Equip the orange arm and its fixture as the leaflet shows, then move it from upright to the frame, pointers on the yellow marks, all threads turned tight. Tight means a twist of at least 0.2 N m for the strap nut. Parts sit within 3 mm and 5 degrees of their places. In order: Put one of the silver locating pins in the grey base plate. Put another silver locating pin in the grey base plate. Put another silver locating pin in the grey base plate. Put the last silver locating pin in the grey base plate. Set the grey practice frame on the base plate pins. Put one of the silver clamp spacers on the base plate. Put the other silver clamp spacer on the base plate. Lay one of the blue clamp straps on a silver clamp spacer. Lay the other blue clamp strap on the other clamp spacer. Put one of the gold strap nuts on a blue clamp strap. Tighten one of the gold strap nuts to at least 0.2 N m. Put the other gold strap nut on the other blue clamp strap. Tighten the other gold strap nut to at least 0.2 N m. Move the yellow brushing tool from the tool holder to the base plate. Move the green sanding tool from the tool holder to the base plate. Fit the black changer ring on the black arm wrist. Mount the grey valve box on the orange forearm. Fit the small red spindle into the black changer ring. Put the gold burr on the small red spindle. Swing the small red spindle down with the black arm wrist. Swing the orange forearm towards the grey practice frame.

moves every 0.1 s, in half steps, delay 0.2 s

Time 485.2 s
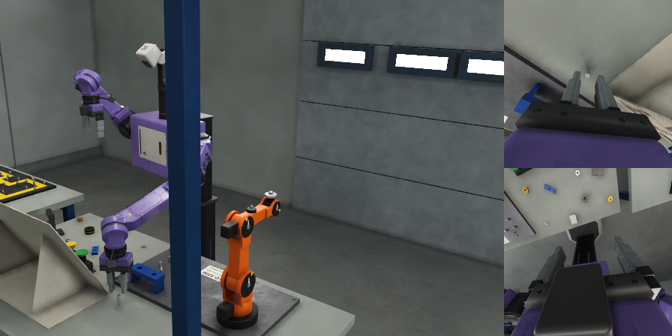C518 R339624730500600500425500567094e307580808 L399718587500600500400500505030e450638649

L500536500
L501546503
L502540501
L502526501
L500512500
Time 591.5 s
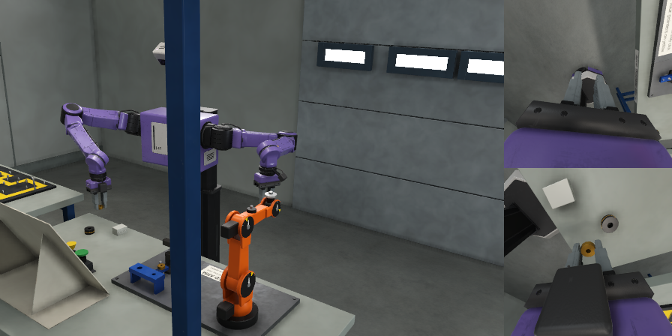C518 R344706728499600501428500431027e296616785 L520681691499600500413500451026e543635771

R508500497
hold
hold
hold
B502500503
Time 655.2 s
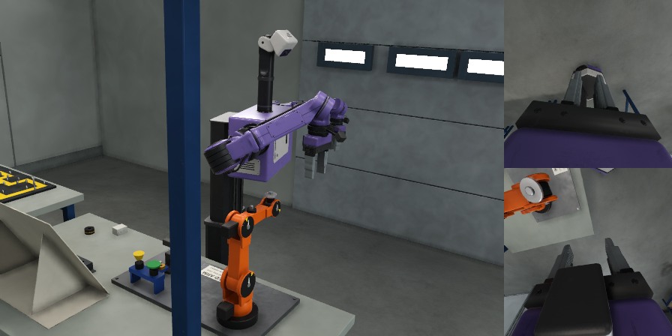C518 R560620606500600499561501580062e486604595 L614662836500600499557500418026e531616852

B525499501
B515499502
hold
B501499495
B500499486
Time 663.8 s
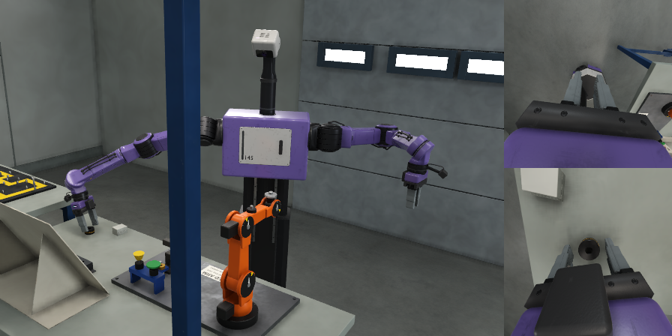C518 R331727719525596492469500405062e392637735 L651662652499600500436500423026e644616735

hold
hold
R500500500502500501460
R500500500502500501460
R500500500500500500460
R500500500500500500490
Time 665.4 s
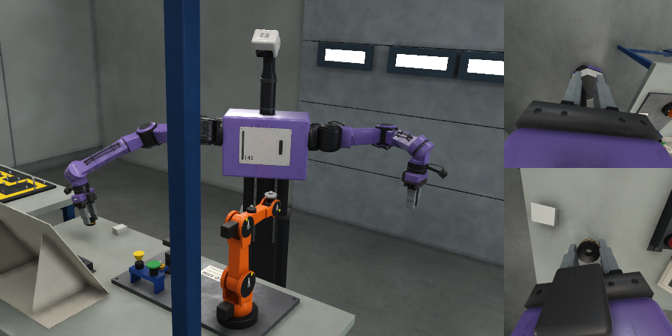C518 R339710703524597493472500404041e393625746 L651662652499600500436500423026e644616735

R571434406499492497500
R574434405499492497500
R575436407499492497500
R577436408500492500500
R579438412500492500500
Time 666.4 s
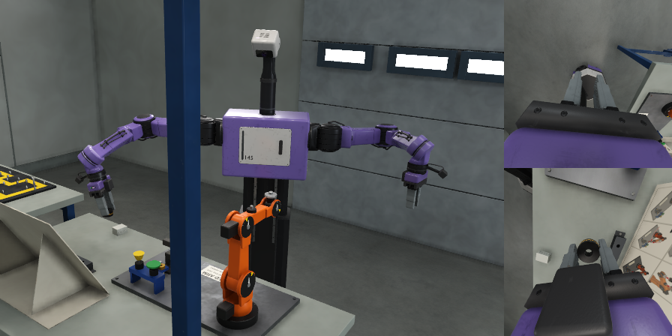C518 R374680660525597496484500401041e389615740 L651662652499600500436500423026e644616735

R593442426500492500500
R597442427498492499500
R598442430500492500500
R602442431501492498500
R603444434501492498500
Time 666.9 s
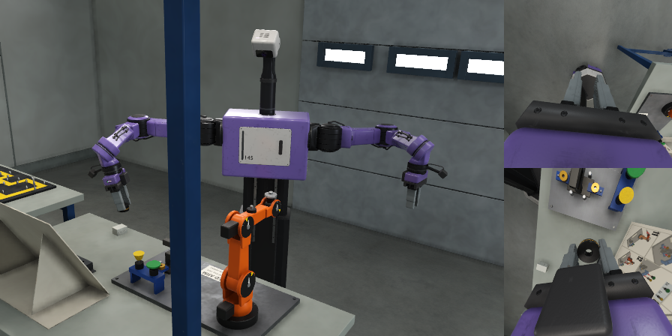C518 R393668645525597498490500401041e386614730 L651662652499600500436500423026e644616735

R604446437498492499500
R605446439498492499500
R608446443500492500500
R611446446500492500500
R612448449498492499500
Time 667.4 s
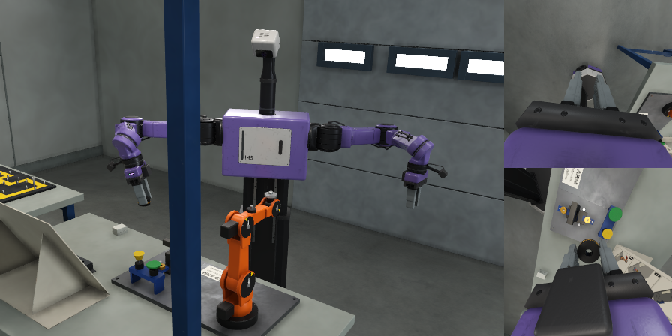C518 R419654629525597500497500400041e384611707 L651662652499600500436500423026e644616735

R613450451498492499500
R614450454499492497500
R617450457501492498500
R618452460500492500500e544472403
R621454463500492500500
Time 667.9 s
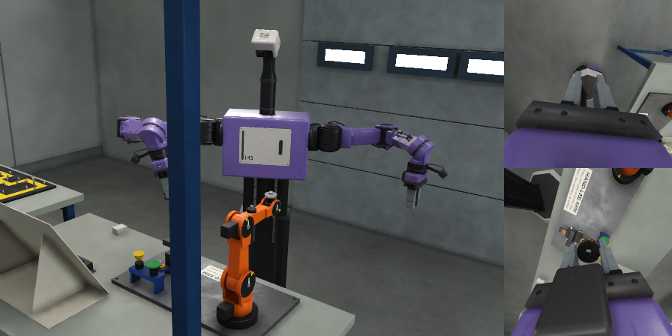C518 R444643617525597501503500400041e389605685 L651662652499600500436500423026e644616735

R622456466498492499500
R622456470499492497500
R623460475498492499500e571468421
R626462478498492499500e578470426
R629466481498492499500e582472432
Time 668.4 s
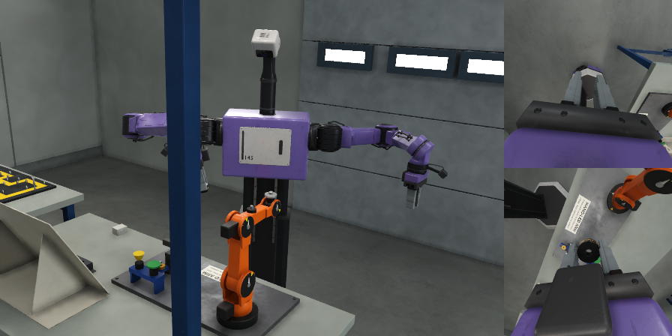C518 R471632610525597503510501400041e403597665 L651662652499600500436500423026e644616735

R631466482499494497500e589472437
R631470487499494497500e592472445
R630476493499492497500e596476451
R628490498498492499500e598484456
R621502500498492499500e593494463
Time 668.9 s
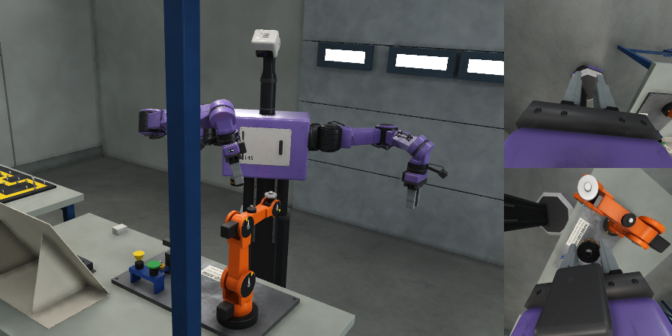C518 R501625606525597505515501401041e423590651 L651662652499600500436500423026e644616735

R590526502498494499500
R553540502499496497500
R519536501
R503518499
hold
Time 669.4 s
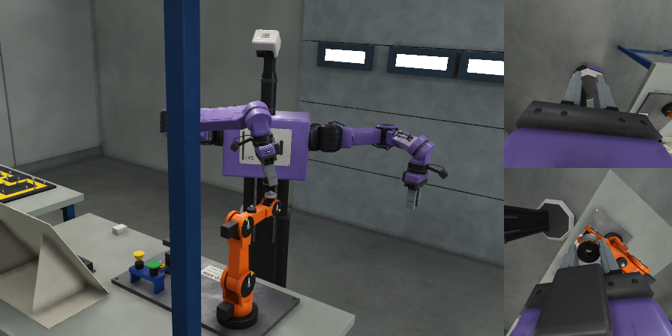C518 R522629606524597506521500402041e437591645 L652662652499600500436499423026e644616735

hold
hold
hold
hold
hold
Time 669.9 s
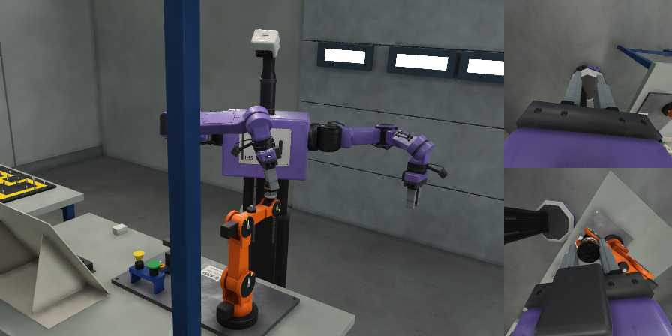C518 R522630606525597505521500402041e437592645 L651662652499600500436500423026e644616735

R497500501
R498504499
R500506500
R500510500
R498512499
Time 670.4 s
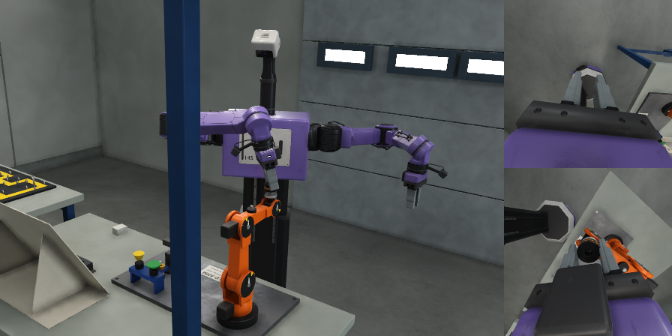C518 R522630606525597505521500402041e437592645 L651662652499600500436500423026e644616735

R498514499
R498512499
R500514500
R500512500
R500516500
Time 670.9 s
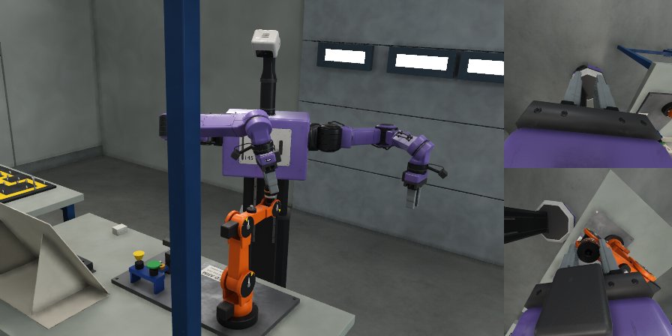C518 R522633606525597505521500402041e436593645 L651662652499600500436500423026e644616735

R500522500
R500526500
R499500497500500500500
hold
R497498497502500501500
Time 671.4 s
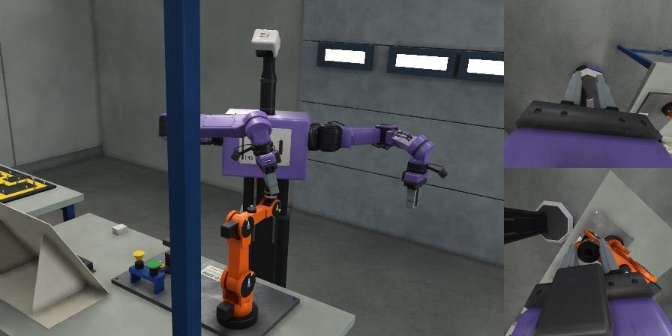C518 R522634606526596505521499402041e436593645 L651662653499600500436499423026e644616735

hold
hold
hold
R497496497
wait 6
R498500499500500500500
hold
hold
hold
hold
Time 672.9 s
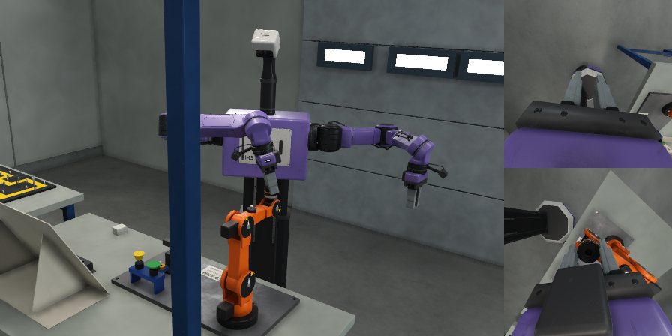C518 R522633606526596505521499402041e436593645 L651662652499600500436499423026e644616735

hold
hold
hold
R498500499500500500514
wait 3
R499492502
R497462501
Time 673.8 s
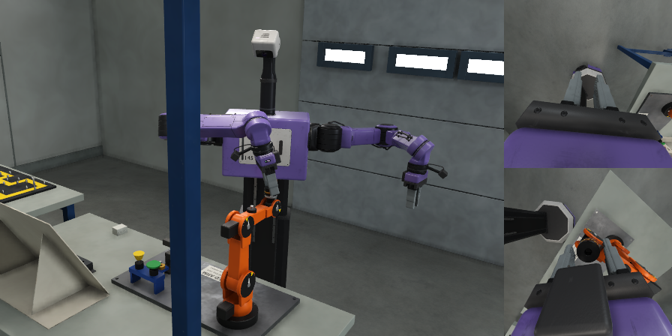C518 R522634606526596505521499402055e436593645 L651662652499600500436500423026e644616735

R485434500501500503500
R452420506501502503500e476462522
R414432514501506503500e441472532
R384456524499510502500e408486545
R369480530498514504500e397494555
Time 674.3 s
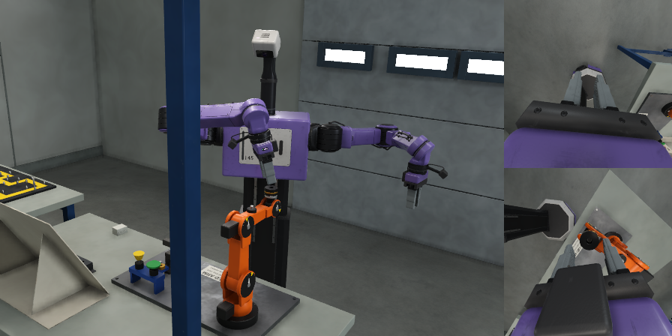C518 R517623607525597505520500402055e435587647 L651662652499600500436499423026e644616735

R365500535500514504500e394506563
R366512536502514505500e398514569
R369520539502514505500e402522575
R372526543502516505500e408528581
R373532545502516505500e415534586
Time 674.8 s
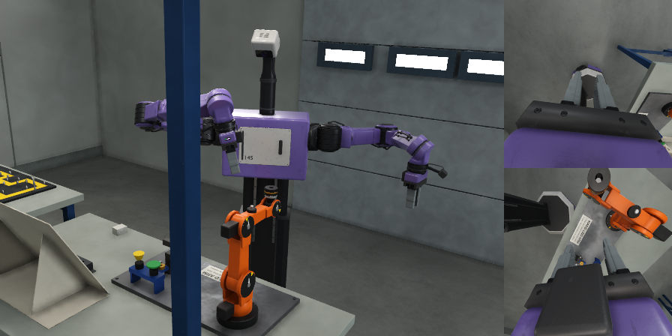C518 R486620614523597501509499400055e408588663 L651662652499600500436500423026e644616735

R374536548501516507500e422540591
R376540551501514507500
R378542554501514507519
R382546555502514505500
R383548558502516505500
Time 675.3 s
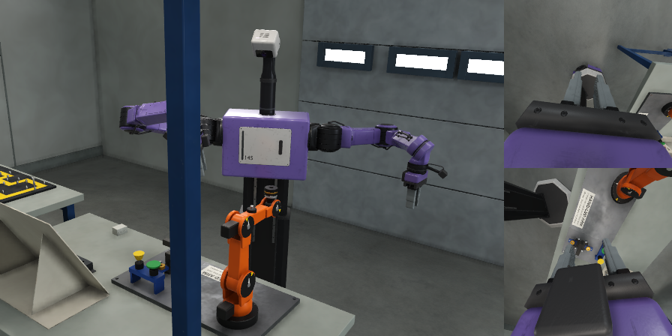C518 R461627624520598499498499400055e394595679 L651662652499600500436500423026e644616735

R384552561502516505500
R386552561502516505500
R389556565501514507500
R393556566502514505500
R396560570502516505500
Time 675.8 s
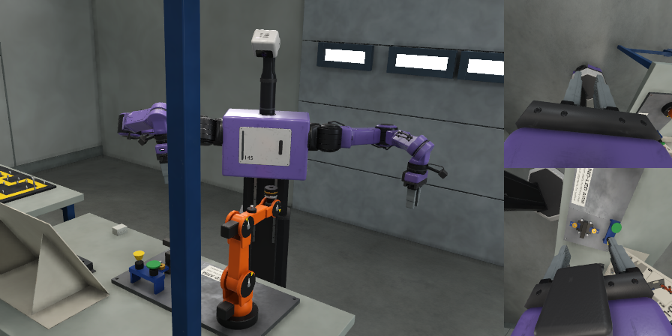C518 R432639638516599497485500401074e384609710 L651662652499600500436500423026e644616735

R398560570502516505500
R401564574501516507500e529546614
R402566575503514508500
R405568578504516506500
R408568581504516506500
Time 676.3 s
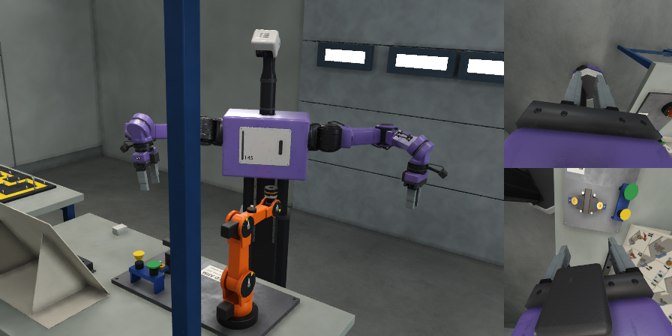C518 R409653654512599496473499404074e388621736 L651662652499600500436500423026e644616735

R412570583502516505500
R416570584502514505500
R419572586502514505500e567556569
R422574589504516506500e569558559
R426578591504516506500e570556550
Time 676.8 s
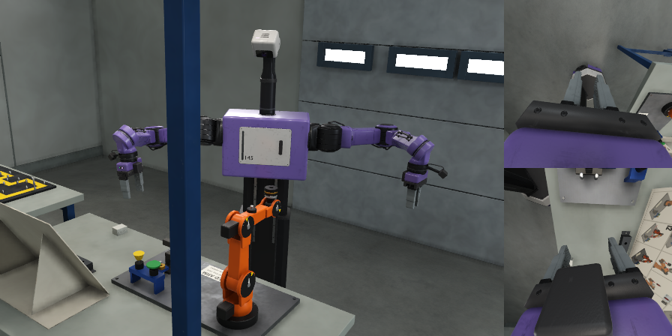C518 R390668672509600496462500407074e401632755 L651662652499600500436500423026e644616735

R430580592502516505500e566530551
R434580592502516505500e557498551
R440582594502516505500e540448555
R443584596504516506500e521408550
R446586599504514506500e511394541
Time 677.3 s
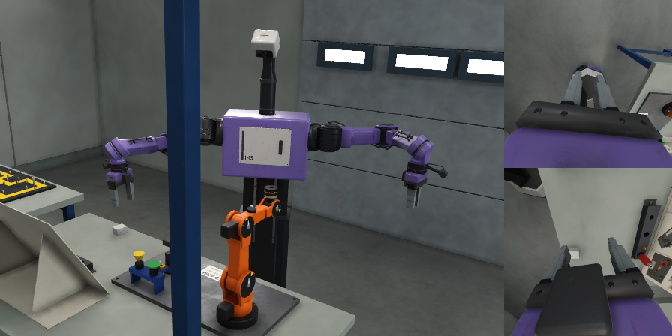C518 R375686692506600497451500413074e414636766 L651662652499600500436500423026e644616735

R451586599504514506500e504410523
R458590597502514505500e505434515
R465594591501516507500e497454503
R473596582502516505500e489466495
R482586560502512505500e475474483
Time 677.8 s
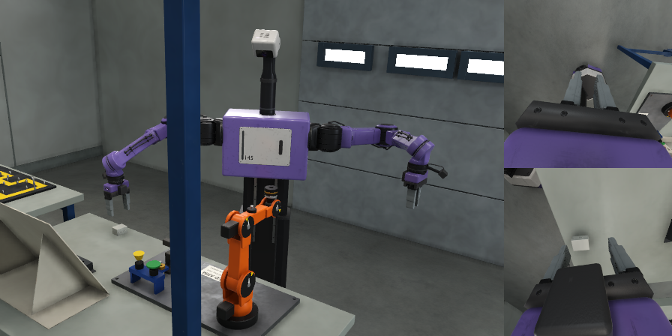C518 R365706713503600499441501419074e415618771 L651662652499600500436500423026e644616735

R489570537502508505500e472480480
R496542516e482492486
R500518506501502503500e493496495
hold
hold
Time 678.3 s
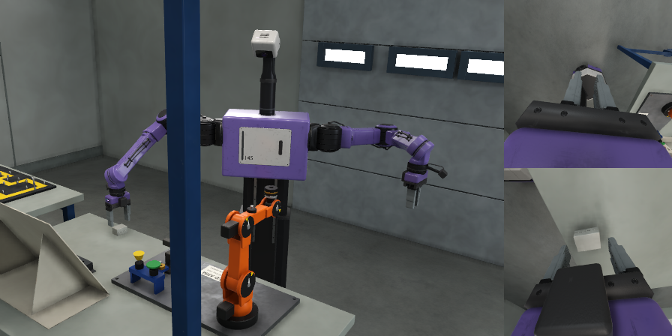C518 R362720721500600500436500423074e411615768 L651662652499600500436500423026e644616735

hold
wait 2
R498520499e486502488
R498538499e471500475
R498548499e464496468
R498542499e467492469
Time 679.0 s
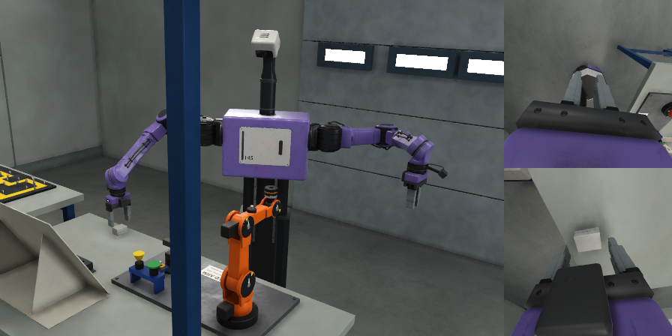C518 R362722721500600500436500423074e409615767 L651662652499600500436500423026e644616735

R500526500e477494478
R499512502
hold
hold
hold
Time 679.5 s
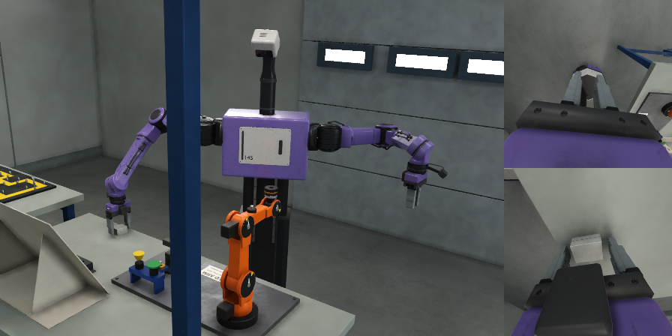C518 R362729721500600500436500423074e404614762 L651662652499600500436500423026e644616735

R501500498501500498460
R501500498501500498460
R500500500500500500460
R500500500500500500490
R500486496500500500490
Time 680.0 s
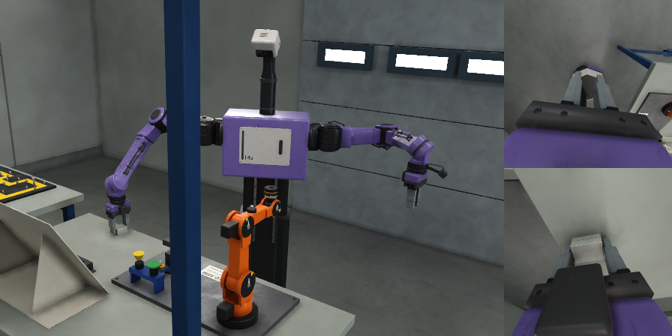C518 R362729721500600500436501423051e404614762 L651662652499600500436500423026e644616735

R496462488500500500490
R493438465
R486422438e493470491
R484418411e482478480
R486420397
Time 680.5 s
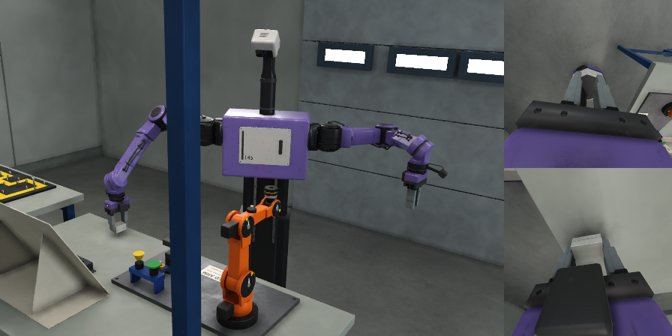C518 R361721718500600500436500423051e404609762 L651662652499600500436500423026e644616735

R491426390
R496430388500498500500
R501430388
R507430388
R511432388500498500500
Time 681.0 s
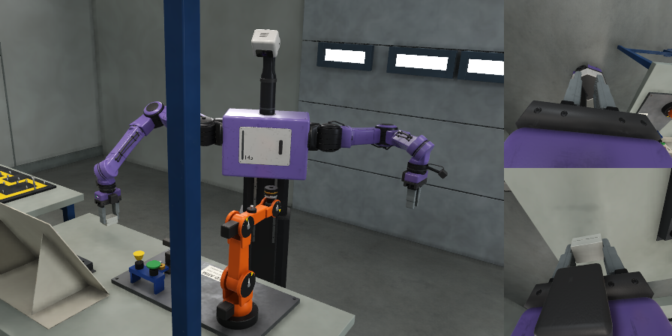C518 R359704695500600500437500423051e397605754 L651662652499600500436500423026e644616735

R518432387
R522434388
R530434389498498499500
R536434391
R541434394
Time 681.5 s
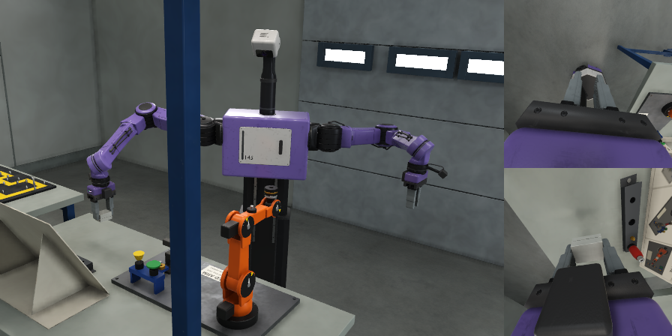C518 R362689669500600500437500422051e390605742 L651662652499600500436500423026e644616735

R547434396500498500500
R552436398
R559436399
R564438403500498500500
R569438405
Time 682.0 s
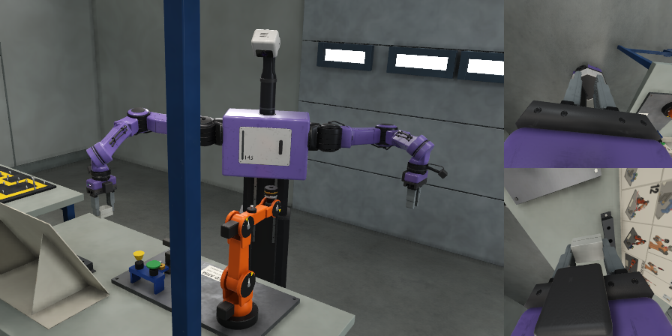C518 R373674646500600500439500421051e385608726 L651662652499600500436500423026e644616735

R576440410
R581442414500498500500
R584442418
R589444420
R594444424
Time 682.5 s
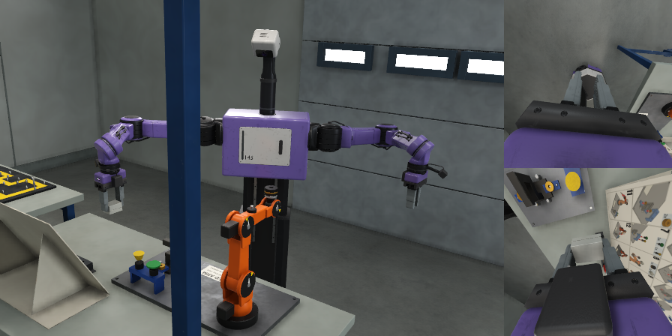C518 R389660625500600500440500420051e384612706 L651662652499600500436500423026e644616735

R599448428500498500500
R601448433
R604450437e532496407
R607452440498498499500
R610454443
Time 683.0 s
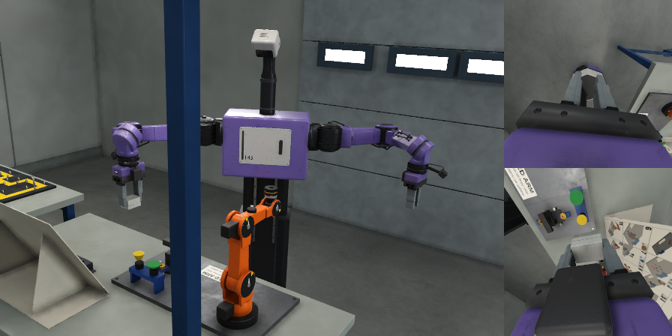C518 R408649610500600501440500420051e387612689 L651662652499600500436500423026e644616735

R613456447498498499500
R617458453
R618460455500498500500e562470422
R621460459e566474428
R622464461e571476432
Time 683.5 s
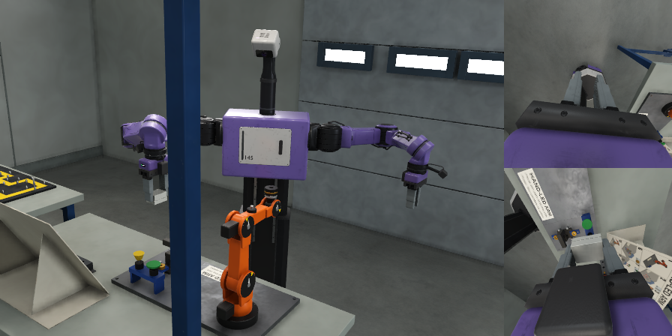C518 R436638596500600500441500419051e400606666 L651662652499600500436500423026e644616735

R622466466498498499500e575472438
R625470469e579472444
R625472474e584472448
R628476477498498499500e592476449
R629480480e595478457
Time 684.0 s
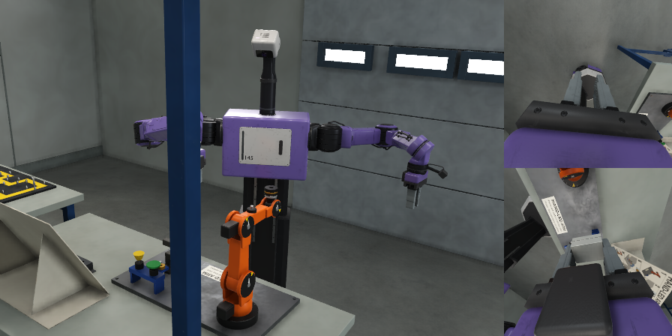C518 R461631589500600501442500418051e414601654 L651662652499600500436500423026e644616735

R631486482e599482463
R629492486498498499500e602486468
R627502491e602494473
R606520496
R572538497499498497500
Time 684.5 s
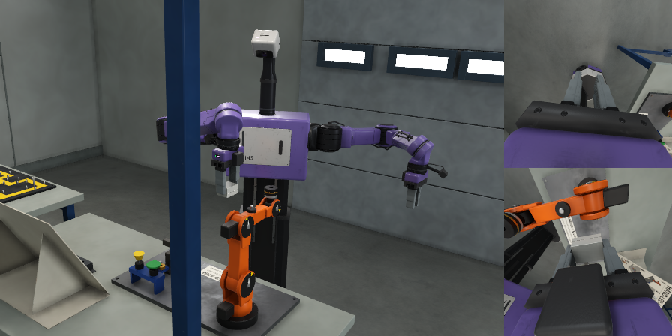C518 R490626584499600500443500418051e437595644 L651662652499600500436500423026e644616735

R535542499
hold
R498510499
hold
hold
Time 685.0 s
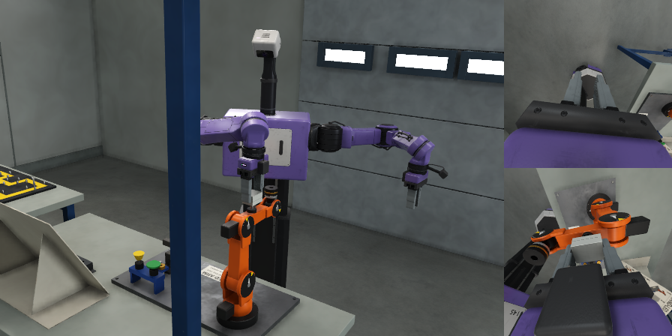C518 R505633583500600500444500417051e447598641 L651662652499600500436500423026e644616735

hold
hold
hold
hold
R499502502
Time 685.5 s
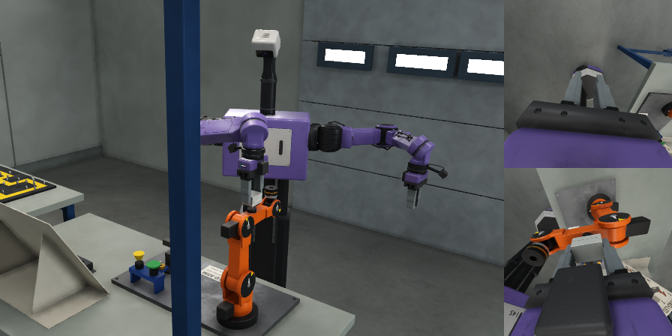C518 R506633583500600500444500417051e447598641 L651662652499600500436500423026e644616735

R501504503
R503508503
R502510501
R500512500
R498514499
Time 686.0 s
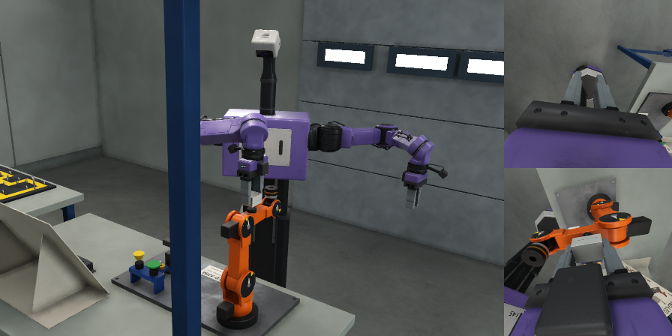C518 R506633584501600500444500417051e447598641 L651662652499600500436500423026e644616735

R500514500
R500514500
R502514501
R500514500
R500514500e499514497
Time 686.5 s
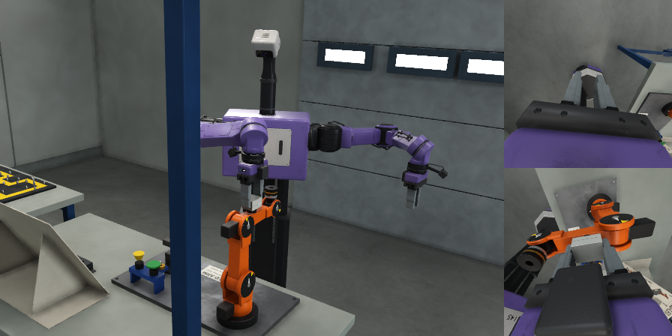C518 R506637584501600500444500417051e447600641 L651662652499600500436500423026e644616735

R500520500
R500524500
R499502497500500500500
R501500498502500501500
hold
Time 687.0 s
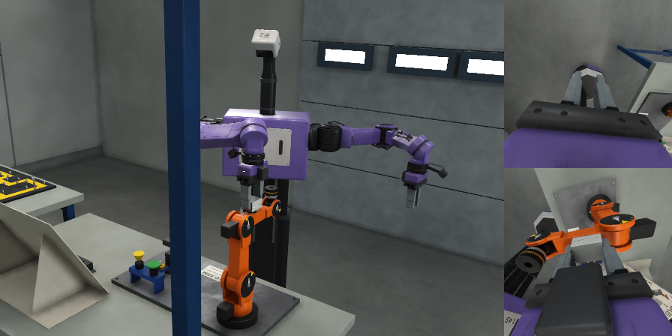C518 R506637584501600499444499417051e446601641 L651662653499600500436499423026e644616735

hold
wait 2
R502498501
R502496501
hold
hold
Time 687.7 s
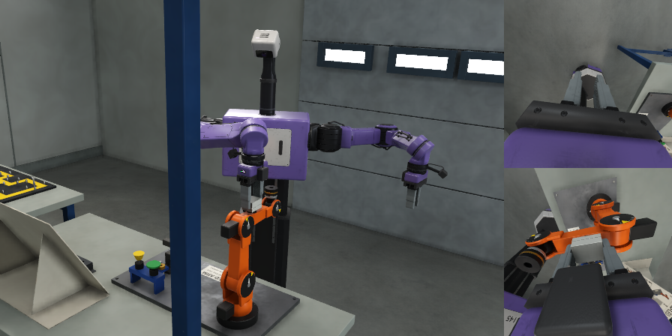C518 R506637584500600500444500417051e447600641 L651662652499600500436500423026e644616735

hold
hold
hold
R500500500
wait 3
R502500501500500500515
hold
hold
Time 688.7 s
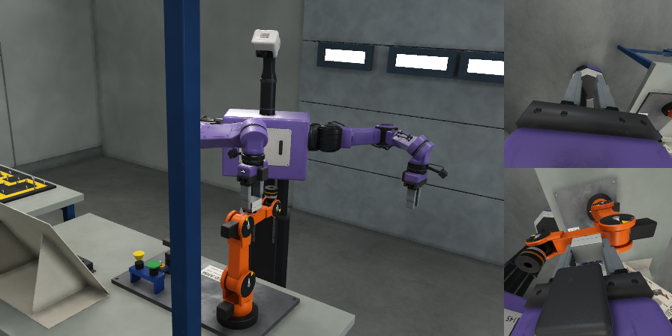C518 R506637584500600500444500417051e446600641 L651662652499600500436500423026e644616735

hold
R497486501
R493456501
R477434508500502500500
R444436525500508500500e450466516
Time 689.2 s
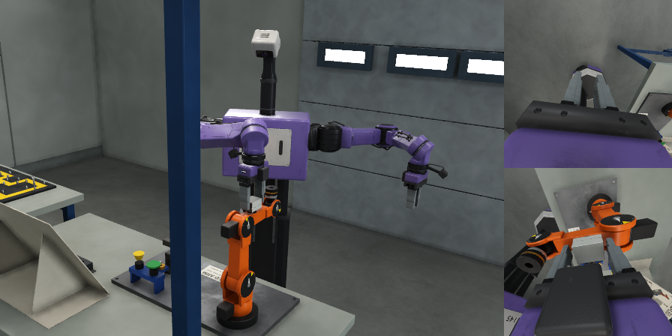C518 R506636584500600500444500417066e447599641 L651662652499600500436500423026e644616735

R408458540498516499500e402480527
R383484549499526497500e373494541
R373500552500534496500e368500552
R373514552500538496500e376508559
R377520551499538497500e383514569
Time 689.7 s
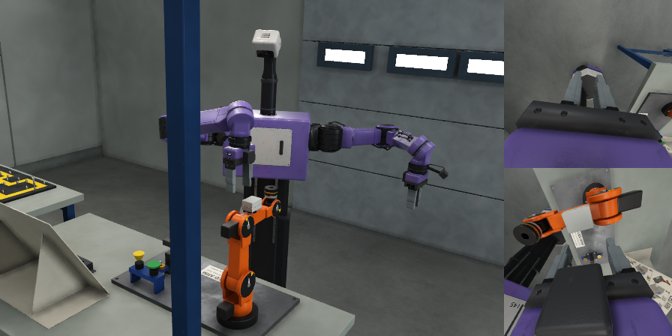C518 R490626591501600498435499424066e427594648 L651662652499600500436499423026e644616735

R381526553498538499500e394518573
R381526553499536497500e402520581
R379530552499536497500e407526589
R377532551499538497482e416528595
R377536551498538499500e425532599
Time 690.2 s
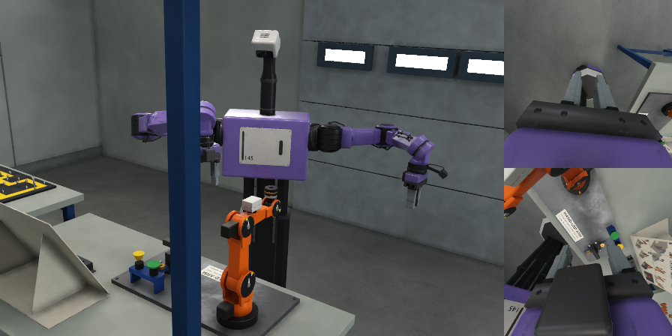C518 R463630602503600495416500445066e402598665 L651662652499600500436499423026e644616735

R378536549498538499500
R380538550498538499500
R380538550498538499500
R382538551496538500500
R380540550496536500500
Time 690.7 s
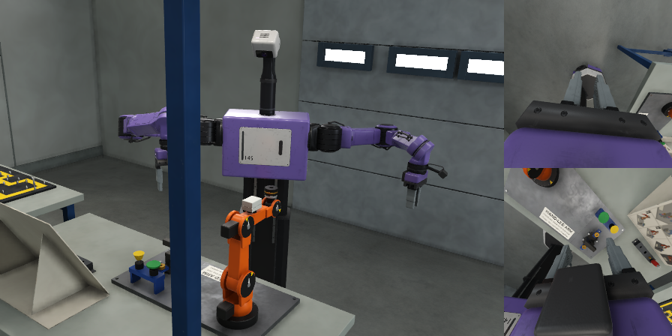C518 R435638613503600491404500472048e388605688 L651662652499600500436500423026e644616735

R381540548496538500500
R383542549497538501500
R383542549497538501500
R383542549497536501500
R383544549497536501500
